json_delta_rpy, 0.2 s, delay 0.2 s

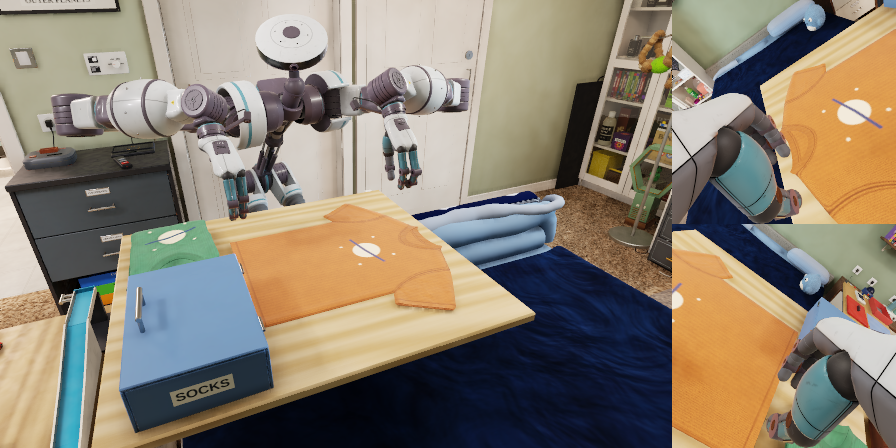R 634 -443 990, 0 0 -100, 98 -20 1, 45, tips 21 25 153, 30 91 154, 6 91 154. L 740 -16 990, -1 -1 -100, -98 21 0, 46, tips 21 -25 153, 30 -91 154, 6 -91 154. Base. Camera 1516 -761 1407, -73 50 -46, 58 82 -2

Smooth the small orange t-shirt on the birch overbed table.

{"right": {"position": {"x": 5.3, "y": -0.1, "z": -21.4}, "rotation": {"roll": 0.2, "pitch": -0.4, "yaw": -0.6}, "grip": 0.39}, "left": {"position": {"x": 2.5, "y": -6.3, "z": -22.1}, "rotation": {"roll": -0.1, "pitch": -0.1, "yaw": -0.5}, "grip": 0.39}}
